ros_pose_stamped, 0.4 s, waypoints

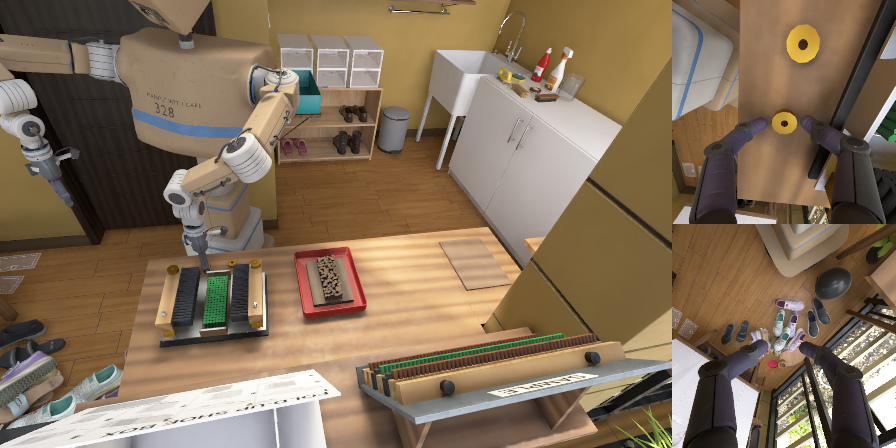R 337 -299 986, 0 0 -100, 52 86 0, 36, tips 0 -27 146, 0 26 146. L 341 109 818, 0 1 -100, 82 57 0, 38, tips 0 28 146, 0 -27 146. Base. Camera 987 582 1689, -73 -8 -68, -18 98 8
right_pose: {position: {x: 0.3370, y: -0.2987, z: 0.9855}, orientation: {x: 0.269, y: 0.963, z: 0.001, w: 0.001}}
right_gripper: {position: 0.0359}
right_thumb: {thumb_x: 0.0000, thumb_y: -0.0267, thumb_z: 0.1455}
right_index: {index_x: 0.0000, index_y: 0.0258, index_z: 0.1463}
left_pose: {position: {x: 0.3405, y: 0.1095, z: 0.8182}, orientation: {x: -0.462, y: -0.887, z: -0.004, w: 0.002}}
left_gripper: {position: 0.0381}
left_thumb: {thumb_x: 0.0000, thumb_y: 0.0276, thumb_z: 0.1458}
left_index: {index_x: 0.0000, index_y: -0.0271, index_z: 0.1463}
base: {forward: 0.0000, left: 0.0000, turn_left: 0.000}

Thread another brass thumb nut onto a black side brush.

right_pose: {position: {x: 0.3369, y: -0.2986, z: 0.9855}, orientation: {x: 0.269, y: 0.963, z: 0.001, w: 0.001}}
right_thumb: {thumb_x: 0.0000, thumb_y: -0.0268, thumb_z: 0.1455}
right_index: {index_x: 0.0000, index_y: 0.0255, index_z: 0.1462}
left_pose: {position: {x: 0.3408, y: 0.1089, z: 0.8179}, orientation: {x: -0.462, y: -0.887, z: -0.003, w: 0.001}}
left_gripper: {position: 0.0297}
left_thumb: {thumb_x: 0.0000, thumb_y: 0.0236, thumb_z: 0.1458}
left_index: {index_x: 0.0000, index_y: -0.0231, index_z: 0.1463}
base: {forward: -0.0001, left: -0.0001, turn_left: 0.000}
